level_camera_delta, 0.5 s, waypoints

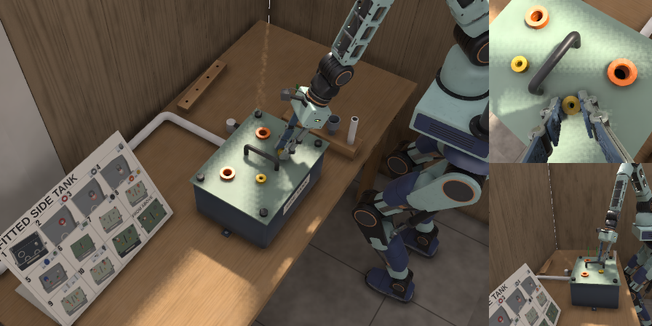R 100 1154 988, -42 90 -13, -30 0 95, 27. Base. Camera 1324, -1 78 63, 100 1 0

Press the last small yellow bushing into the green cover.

R500497501500500500515 B500500500
